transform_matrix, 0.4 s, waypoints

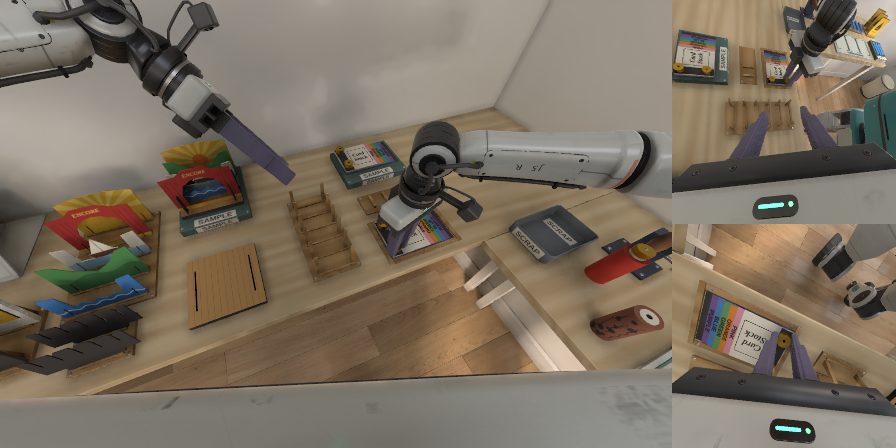R 424 -153 30, 0 0 -100, -59 81 0, 24. L 469 76 222, -15 -65 -74, -86 -29 42, 60. Base. Head -2 54. Camera 143 -3 504, 59 -2 -81, -4 -100 0
right matrix: -0.809 -0.588 0.002 0.424 -0.588 0.809 0.002 -0.153 -0.003 0.001 -1.000 0.030; gripper: 0.024
left matrix: 0.489 -0.860 -0.148 0.469 -0.700 -0.286 -0.654 0.076 0.520 0.423 -0.742 0.222; gripper: 0.060
base: 0.000 0.000 0.000
head: -0.042 0.939

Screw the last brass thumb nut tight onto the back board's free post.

right matrix: -0.964 0.266 0.003 0.424 0.266 0.964 0.000 -0.153 -0.003 0.001 -1.000 0.030; gripper: 0.013
left matrix: 0.489 -0.860 -0.147 0.469 -0.700 -0.286 -0.655 0.076 0.521 0.423 -0.741 0.222
